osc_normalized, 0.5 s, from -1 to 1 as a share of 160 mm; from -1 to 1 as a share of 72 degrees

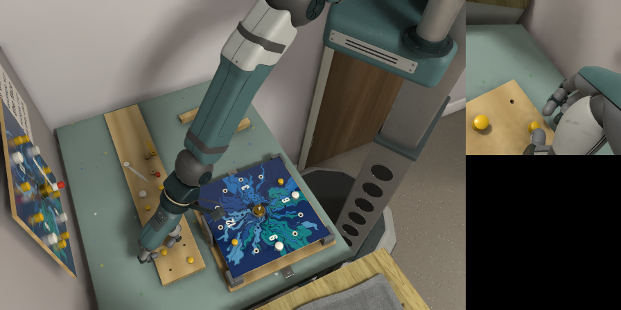R 212 680 23, 1 4 -100, 24 97 4, 11, tips 17 28 106, 18 66 108, 7 44 74. Base. Camera -119 861 840, 35 -48 -80, -81 -59 -1

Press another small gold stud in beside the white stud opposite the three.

[0.002, 0.001, -0.058, 0.000, 0.000, 0.000, 0.77, 0.000, 0.008, -0.005, 0.000, 0.000, 0.000, 0.000, 0.000, 0.000, 0.000, 0.000, 0.000]
